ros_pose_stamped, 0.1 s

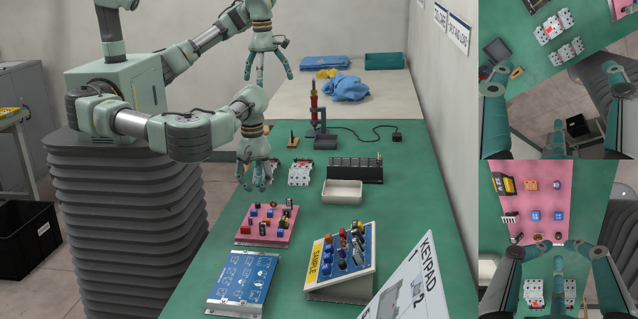R 443 -92 83, 0 1 -100, -87 49 0, 22, tips 0 -19 146, 16 10 146, -16 10 146. L 417 213 310, 0 0 -100, 0 -100 0, 142, tips 0 82 147, 71 -41 147, -71 -41 147. Base. Camera 753 -1245 637, -27 89 -37, 96 26 -8
right_pose: {position: {x: 0.4433, y: -0.0916, z: 0.0828}, orientation: {x: -0.504, y: 0.864, z: 0.002, w: 0.001}}
right_gripper: {position: 0.0220}
right_thumb: {thumb_x: 0.0000, thumb_y: -0.0190, thumb_z: 0.1464}
right_index: {index_x: 0.0164, index_y: 0.0095, index_z: 0.1464}
right_middle: {middle_x: -0.0165, middle_y: 0.0095, middle_z: 0.1463}
left_pose: {position: {x: 0.4174, y: 0.2134, z: 0.3104}, orientation: {x: 1.000, y: 0.000, z: 0.000, w: 0.001}}
left_gripper: {position: 0.1421}
left_thumb: {thumb_x: 0.0000, thumb_y: 0.0820, thumb_z: 0.1466}
left_index: {index_x: 0.0711, index_y: -0.0410, index_z: 0.1465}
left_middle: {middle_x: -0.0711, middle_y: -0.0410, middle_z: 0.1465}
base: {forward: 0.0000, left: 0.0000, turn_left: 0.000}

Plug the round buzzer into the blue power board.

right_pose: {position: {x: 0.4435, y: -0.0912, z: 0.0565}, orientation: {x: -0.504, y: 0.864, z: 0.002, w: 0.002}}
right_gripper: {position: 0.0223}
right_thumb: {thumb_x: 0.0000, thumb_y: -0.0197, thumb_z: 0.1466}
right_index: {index_x: 0.0170, index_y: 0.0096, index_z: 0.1464}
right_middle: {middle_x: -0.0170, middle_y: 0.0096, middle_z: 0.1464}
left_pose: {position: {x: 0.4170, y: 0.2133, z: 0.3106}, orientation: {x: 1.000, y: 0.000, z: 0.000, w: 0.001}}
base: {forward: -0.0001, left: 0.0001, turn_left: 0.000}
